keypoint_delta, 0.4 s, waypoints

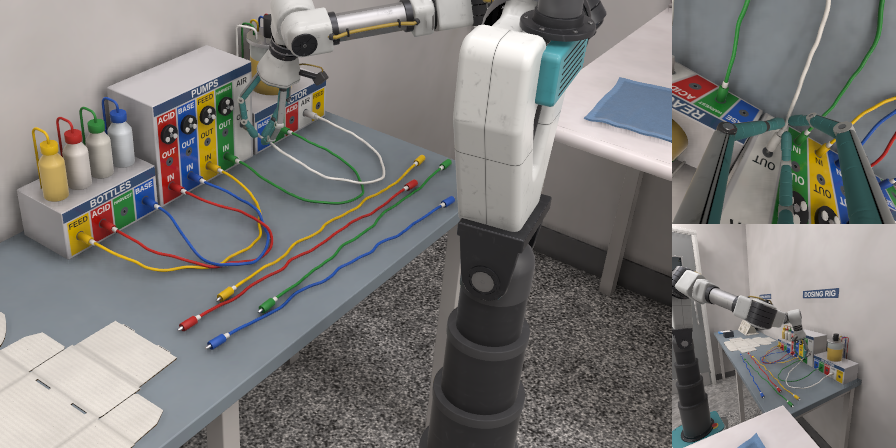R -118 931 1725, -21 96 17, -59 1 -81, 10, tips 0 -5 200, 11 7 201, -12 11 198. Base. Camera 1795, 2 55 83, 100 -3 0

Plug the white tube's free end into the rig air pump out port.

R497488502493499493505499508t500513495i482489493m507492497 B500500500
